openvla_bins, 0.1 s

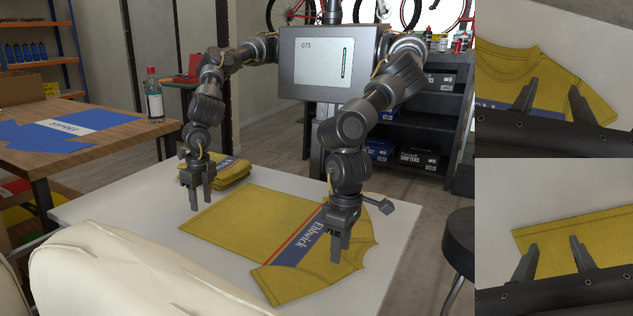R -109 134 1031, 3 93 37, 58 -32 75, 49. L 237 215 797, 3 93 37, -58 31 -75, 49. Base. Camera 560, -3 -93 -37

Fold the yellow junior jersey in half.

129 133 130 128 128 128 114 128 133 130 128 128 128 114 128 128 128
